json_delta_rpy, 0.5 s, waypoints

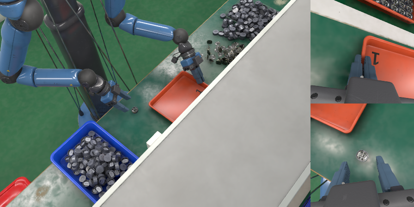R 275 -69 63, 47 34 -81, 59 -80 0, 55. L 439 255 27, 67 -19 -72, 0 -97 26, 6. Camera 1049 -528 1330, -44 35 -83, 74 67 -11

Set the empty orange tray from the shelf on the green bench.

{"right": {"position": {"x": 0.1, "y": 0.1, "z": -0.7}, "rotation": {"roll": 0.0, "pitch": 0.1, "yaw": -0.1}}, "left": {"position": {"x": 0.1, "y": 0.0, "z": -0.2}, "rotation": {"roll": 0.3, "pitch": -0.1, "yaw": 0.1}, "grip": 0.22}}
